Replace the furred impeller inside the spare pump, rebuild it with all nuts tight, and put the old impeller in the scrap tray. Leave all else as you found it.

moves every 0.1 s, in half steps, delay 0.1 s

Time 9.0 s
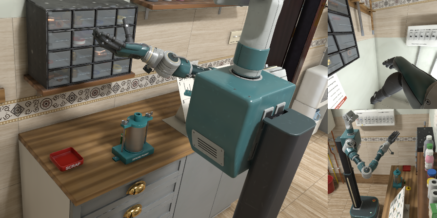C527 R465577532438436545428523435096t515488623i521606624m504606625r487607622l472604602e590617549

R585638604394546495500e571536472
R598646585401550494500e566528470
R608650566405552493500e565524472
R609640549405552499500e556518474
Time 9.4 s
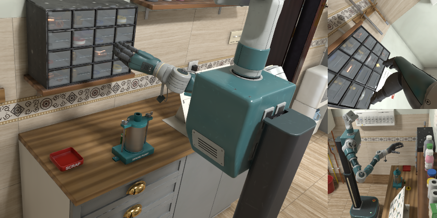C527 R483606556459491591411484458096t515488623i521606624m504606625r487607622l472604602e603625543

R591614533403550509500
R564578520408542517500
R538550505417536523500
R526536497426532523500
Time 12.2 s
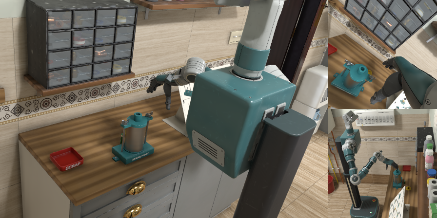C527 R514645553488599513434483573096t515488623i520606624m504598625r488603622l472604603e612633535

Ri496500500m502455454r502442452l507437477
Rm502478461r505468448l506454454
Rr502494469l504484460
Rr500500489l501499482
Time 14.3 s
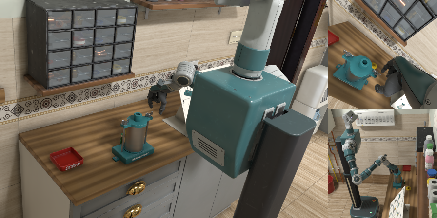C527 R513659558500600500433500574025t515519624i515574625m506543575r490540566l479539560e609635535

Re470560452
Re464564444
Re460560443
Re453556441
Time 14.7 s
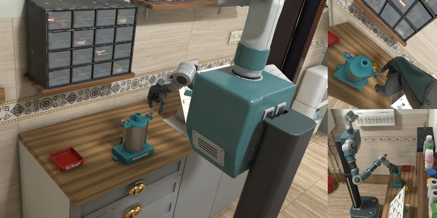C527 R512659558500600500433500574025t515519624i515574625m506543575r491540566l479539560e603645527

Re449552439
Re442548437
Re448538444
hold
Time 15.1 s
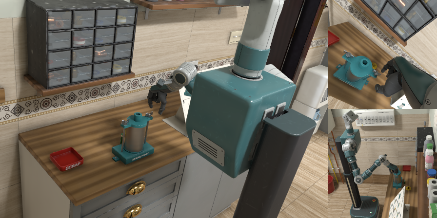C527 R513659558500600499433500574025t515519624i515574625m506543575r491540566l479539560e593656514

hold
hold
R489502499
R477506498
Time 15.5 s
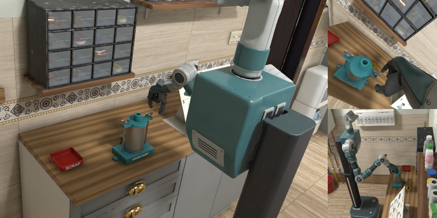C527 R513660558500600500433500574025t515519624i515574625m506543575r491540566l479539560e589659511

R475518498
R480530498503502500500
R490534498
R498528494
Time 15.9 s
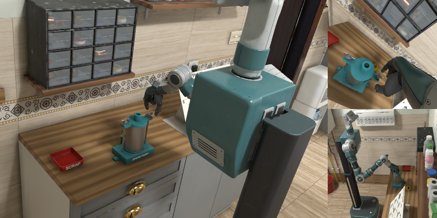C527 R508663559500600500433500574025t515519624i515574625m506543575r491540566l479539560e587659510

R502516480
R501506467
R506500464
R511500467
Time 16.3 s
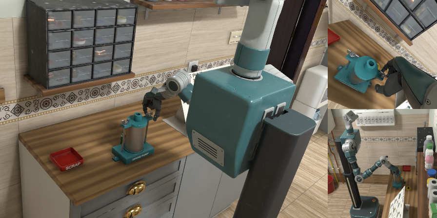C527 R508667556500600501433499574026t515519624i515576625m506543575r491540566l479539560e589661507

R523500475i500495500
R531500487i500494500
R533498509i500493500
R530498527i500492500
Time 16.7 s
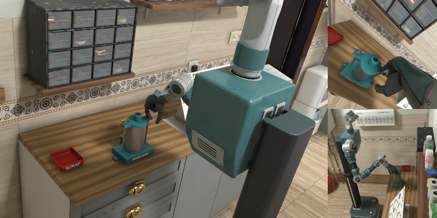C527 R512667552500600501433499574027t515519624i515578626m506543575r491540566l479539560e592662504

R516498541
R503498547i499497499
R485498538i499501499
R472500523i499505500
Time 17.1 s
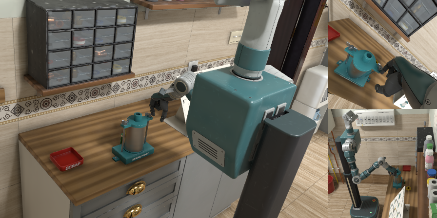C527 R515667558500600501433499574021t515519624i516567625m506543575r491540566l479539560e594660507

R465500498500500500500i499507501
R465500477i499509501
R475498461i499508501
R487498451i500506501
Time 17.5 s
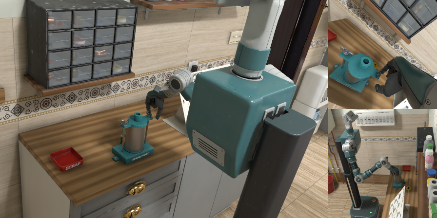C527 R510667560500600501433500575023t515519624i515572625m506544575r491540566l479539560e589660508

R506498451
R519498460i501498500
R531500481i501494499
R537500503i501492499
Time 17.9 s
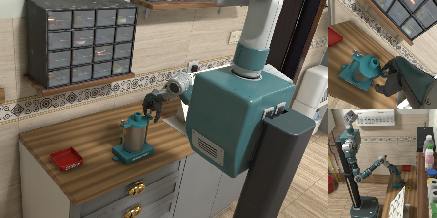C527 R509667552500600501433499574029t515519624i514582626m506544575r491540566l479539560e590661505

R532500523i501491499
R524498538i500493500
R507498546i499494500
R493498545
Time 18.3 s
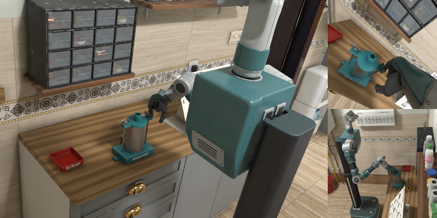C527 R515667554500600500432500574024t515519624i517572625m506544575r491540566l479539560e595661505

R475500529i498504500
R465500508i498506501
R463498484i499508501
R470498465i499508501
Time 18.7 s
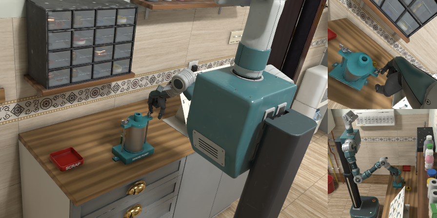C527 R512667561500600500433500574022t515519624i515569625m506544575r491540566l479539560e591659509

R484498453
R499500449i500503500
R516498457
R529498473i502496499
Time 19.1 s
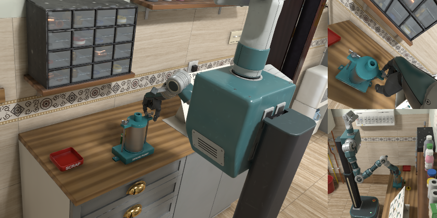C527 R508667554500600501433499575028t515519624i513580626m506544575r491540566l479539560e589661506

R537498498i502493499
R535500517i502491499
R525500533i500492500
R513498544i499494500
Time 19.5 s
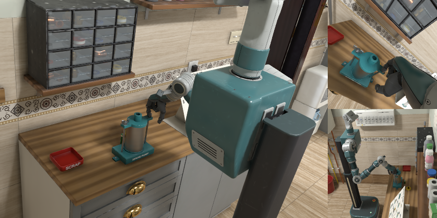C527 R514666552500600501433499574026t515519624i516577625m506544575r491540566l479539560e594661505

R496498545i498497500
R481500537i498502500
R468502514i498505501
R462500492i499507501
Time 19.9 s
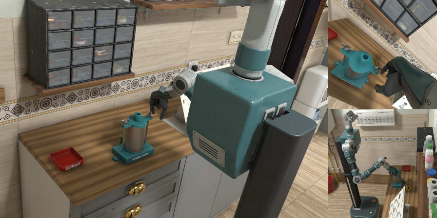C527 R514666560500600501433500574021t515519624i516567624m506543575r491540566l479539560e593659508

R469498469i499508501
R480498454i499507500
R496498449i500504500
R510498453
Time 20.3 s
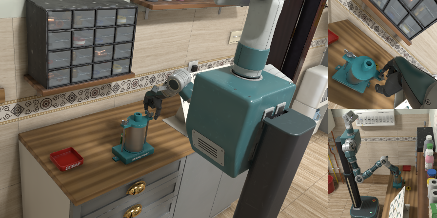C527 R509666557500600501433500575026t515519624i514577625m506543575r491540566l479539560e588660508

R524500469i502496500
R535500489i502493500e527504485
R536498512i501492500
R532498528i500491500
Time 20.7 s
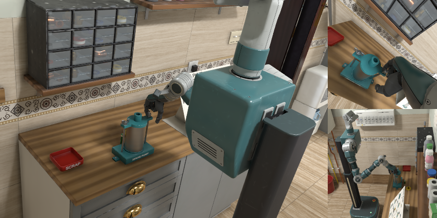C527 R512666551500600501433499574028t515519624i515581626m506543575r491540566l479539560e592661504

R518498543i499493499
R503498547
R482500538
R470500523i499504501
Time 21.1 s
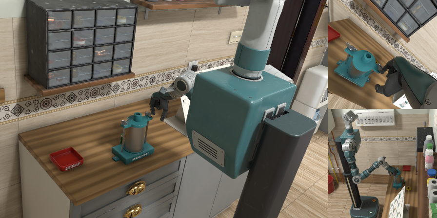C527 R515666558500600501433500574022t515519624i516568624m506543575r491540566l479539560e594660507

R463500497i499506501
R467498476i499507501
R477498460i499507501
R489498449
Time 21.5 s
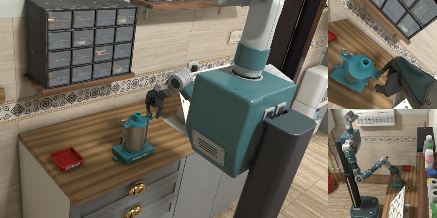C527 R510666560500600501433500574024t515519624i514572625m506543575r491540566l479539560e589660508

R507500452
R521500459
R531500481i502495499
R535498504
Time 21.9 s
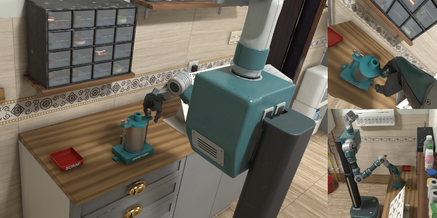C527 R510666552500600501433500574026t515519624i514578626m506543575r491540566l479539560e590661504

R529498528
R519498539i500499500
R501498541
R486498536
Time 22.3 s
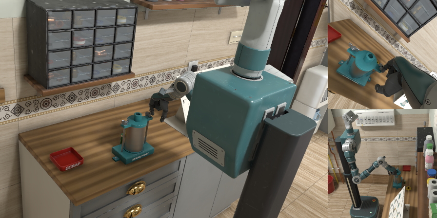C527 R516666556500600501433500574025t515519624i516574625m506543575r491540566l479539560e594661505

R473496520
R467498501
R468498480
R472500466
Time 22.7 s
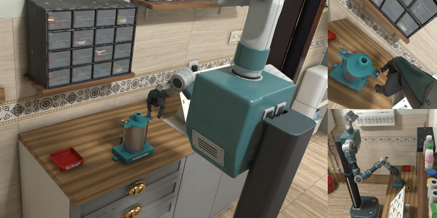C527 R511666561500600500433500574025t515519624i515575625m506543575r491540566l479539560e590659509

R477500470
R482504484
R493504514
R504504533
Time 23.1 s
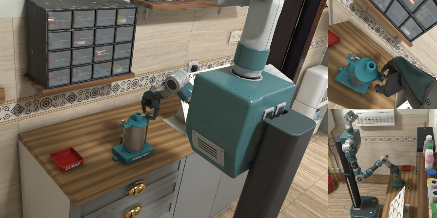C527 R506666556500600501433500574025t515519624i515575625m506543575r491540566l479539560e586660507

R509500529
R503500510
hold
R499498496t500503500i500498500
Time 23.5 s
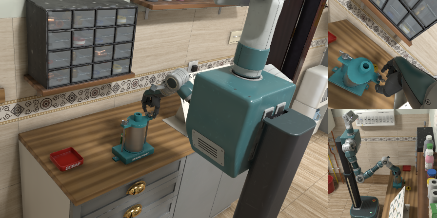C527 R507667562500600500433500574025t515519624i515575625m506543575r491540566l479539560e587659510

Rt500505500i500496500
hold
Rt500504500i500496500
Rt500504500i500496500
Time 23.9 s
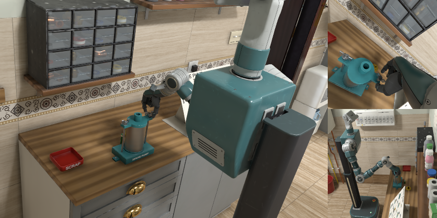C527 R507667562500600501433500574020t515523624i516572625m506543575r491540566l479539560e587659510

Rt500504500
Rt499504500i499496500
Rt499504500i499496500
Rt500504500i500496500
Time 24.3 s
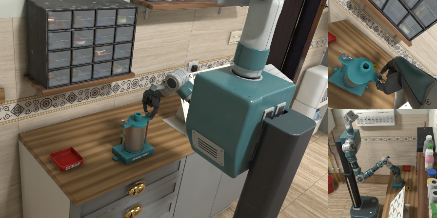C527 R507667562500600501433500574013t515527624i515568625m506543575r491540566l479539560e587659510

Rt500504500i500495500
Rt500504500i500495500
Rt500505500i500495500
Rt500500499i501495500
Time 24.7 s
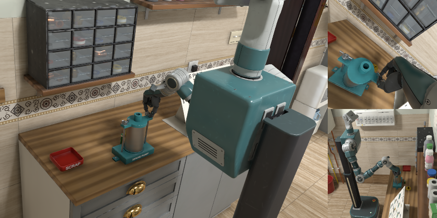C527 R507667562500600501433500574006t515532625i515562626m506543575r491540566l479539560e587659510

Rt501504499i501496499m500500499
R500500497t501508497i501492497m500500497r500500497l500500498
Rt501513496i501490496
Rm500500497r500500497l501500497
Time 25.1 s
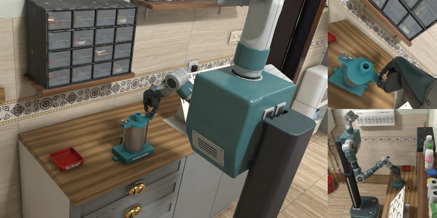C527 R507667562500600501433500574005t515532624i516560625m506544574r491540566l479539559e587659510

Ri502490497m500500497r500500497
Rt501511497m500500497l501501497
Rm500500497r499500497
hold
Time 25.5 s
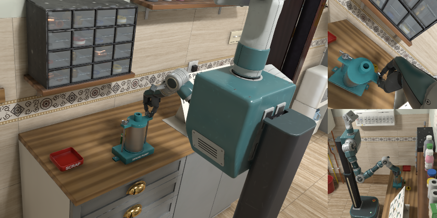C527 R507667562500600501433500574003t515534624i516560625m506544570r491540562l480539556e587659509

Ri501489496m500500497r500500497l500500498
R499498496500480500500
R497500497499442498500m500500497r500501497l500500498
R499498498500432500500
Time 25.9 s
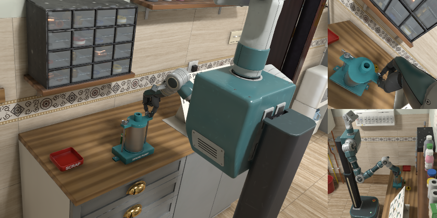C527 R507667561500600501427500568004t514533624i516560625m506544566r491540558l479540553e587659510

R499494498500458500500t503511497m500500497l500501499
R499484496
R499468496t501511497m500501498r500501499l500501499
R504456499500504500500
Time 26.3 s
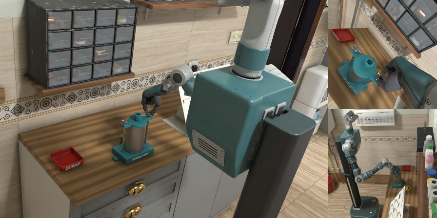C527 R507665562500600501412500547004t516533624i516560625m506544563r490541557l479541552e592655516

R512452508500508500500
R526476522500518500500r499502499l500501500
R542516538500528500500
R554548546500536500500
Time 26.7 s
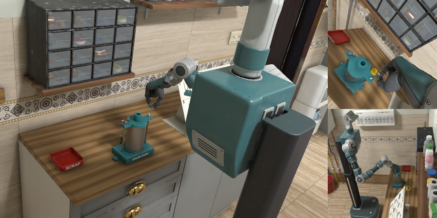C527 R510659565500600501416500554004t515533624i516560625m506545562r490543556l478542551e591653519

R558558550501540502500
R549570543501534502500
R530588527502520499500
R512606511502510499500
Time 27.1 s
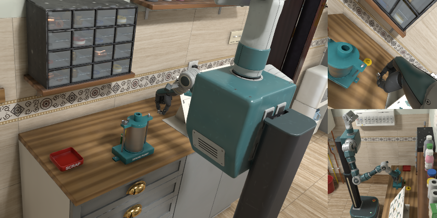C527 R521672574500600500431500573004t515533624i516560625m506545562r490543556l478542551e598656513

R503616500
R500616497
R502612499
R500594500
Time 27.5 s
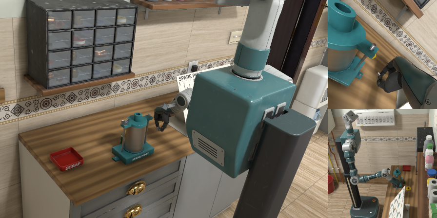C527 R522695575500600500433500574004t515533624i516560625m506545562r490543556l478542551e600660505

R500572497
R497540497
R499518496
hold
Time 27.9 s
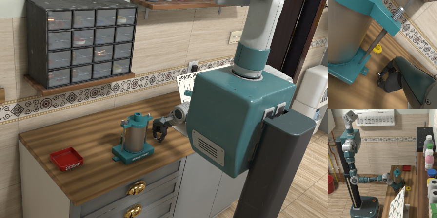C527 R522708575500600500433500574004t515533624i516560625m506545562r490543556l478542551e599661502

hold
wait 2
R500502497
R499506496
R499508496
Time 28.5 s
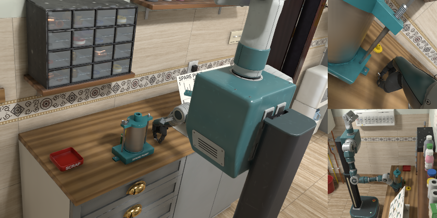C527 R522708575500600501433500574004t515533624i516560625m506545562r490543556l478542551e599661502

R499508496
R499508496
R499508496
hold
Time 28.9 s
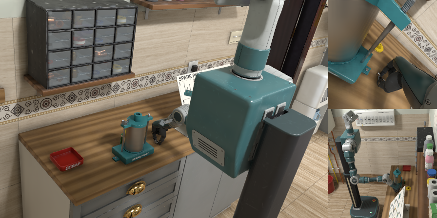C527 R522710575500600501433500574004t515533624i516560625m506545562r490543556l478542551e599662501

R500498497
hold
hold
hold
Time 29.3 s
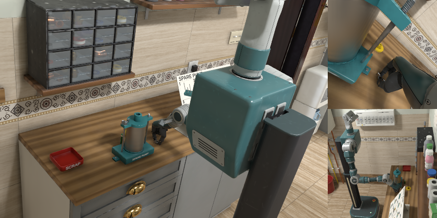C527 R522710575500600501433500574004t515533624i516560625m506545562r490543556l478542551e599662501

hold
hold
Rt501506499i501495499
Rt500501500i500499500
Rt500499500i500501500
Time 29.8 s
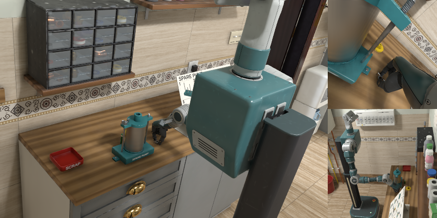C527 R522710575500600501433500574005t515533624i516561625m506545562r490543556l478542551e599662501

Rt500498500i500501500
Rt500498500i500502500
Rt500497500i500502500
Rt500490500i499508500m500499504r500498504l501498502
Rt500489500r500499504l500499503
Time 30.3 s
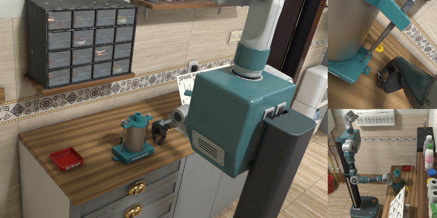C527 R522710575500600501433500574008t515531624i516563626m506545562r490543556l478542551e599662501

Rt501490500i500506500m500499508r500498507l501498505
Rm500500505r500500504l500499504
Rt500501500i500501500m500500503r500500503
Rm500500502r500500502l500500502
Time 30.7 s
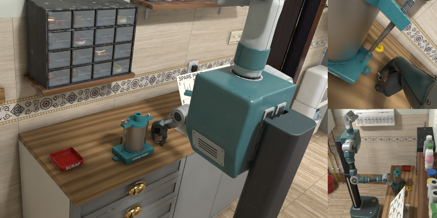C527 R522710575500600501433500574023t515519624i515571626m506544570r490541562l478540556e599662501

R500490497m500500502r500500502
R500472497t500502500m500500502r500500502l501500502
R500446497m500500502
R500418497m500500502r500499501
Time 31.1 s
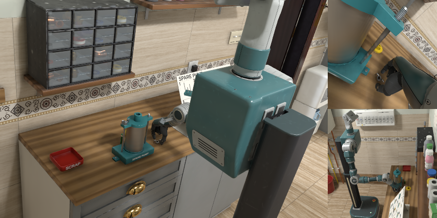C527 R522707575500600501433500574020t515522624i515571626m507543572r490541565l478539559e599661502

R500398497r500499501
R500386497
R496382495
R495380494
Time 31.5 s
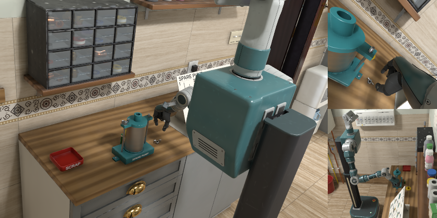C527 R522687575500600501433499574020t515522625i515571626m507543574r490540566l479539559e600660506

R485388482t500497500i500503500
R467404460
R446428438
R430452426
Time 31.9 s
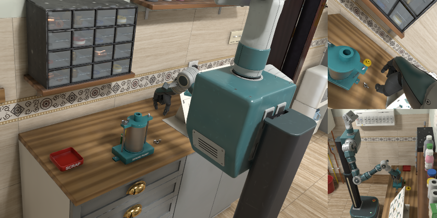C527 R517666570500600501433499574024t515520625i515574626m507544574r490540566l479540559e596657513

R425468420
R423476418
R425476417498500501500
R423476418
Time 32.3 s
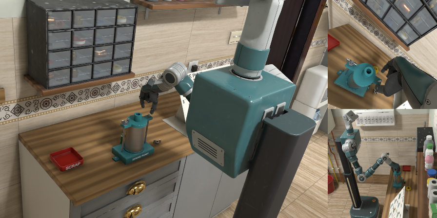C527 R502659555500600501433500574024t515520625i515574626m507544574r490540566l479540559e583658512

R425482420e438494495
R429494424e455488509
R446512441e481486518
R472530466e504494515
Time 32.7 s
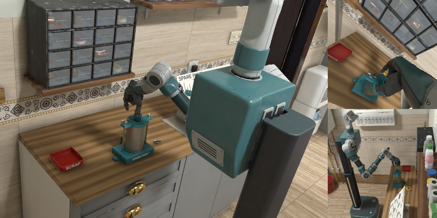C527 R487657540500600501433500574024t515520625i515574626m507544574r490540566l479540559e571657511

R491532486
R500518494498498501500
hold
R500500497
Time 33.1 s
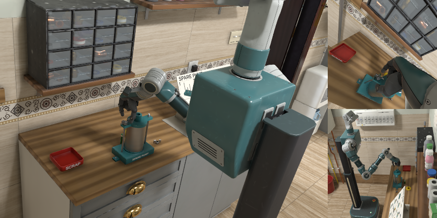C527 R485661538500600500433500574024t515520625i515574626m507544574r490540566l479540559e572657513

hold
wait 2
R500512497
R500524497
R500532497
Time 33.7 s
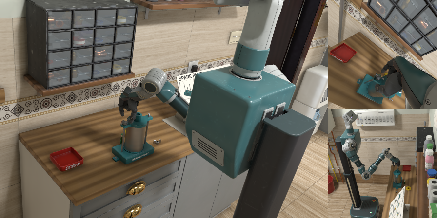C527 R485662538500600500433500574024t515520625i515574626m507544574r490540566l479540559e572657512

R499526496502502499500
R497518481
R499506467
R505500462
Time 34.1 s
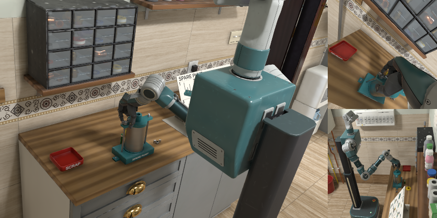C527 R485668537501600500433500574024t515520625i515574626m507544574r490540566l479540559e574658510

R514498467
R525500477
R531500487i501495499
R532498507i501494499
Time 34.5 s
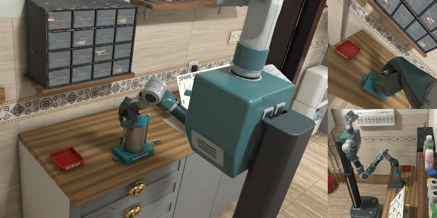C527 R487668531500600500433500574027t515520625i515579626m507544574r490540566l479540559e576660508

R529498525i500493499
R517498538
R505498546
R488500542i498501500
